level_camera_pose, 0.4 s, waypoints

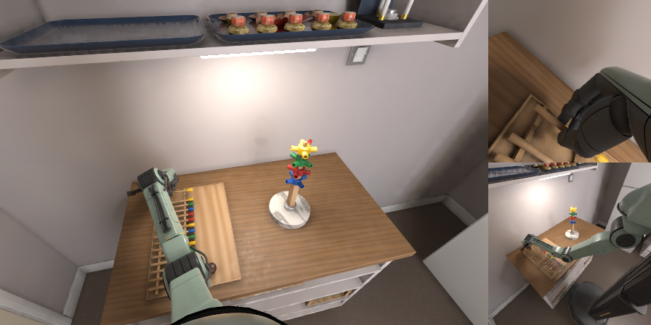R -337 764 626, 9 99 8, -20 -6 98, 5, tips 19 44 149, 31 68 150, 8 68 150, -13 50 71. Base. Head -11 43. Camera 821, 0 68 73, 100 0 0
R416691406509599508480494598005t500500500i500500500m500500500r500500500 B500500500 E500500

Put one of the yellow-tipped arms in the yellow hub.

R422683408488599509497490599000t502513496i499494498m499494498r500501497
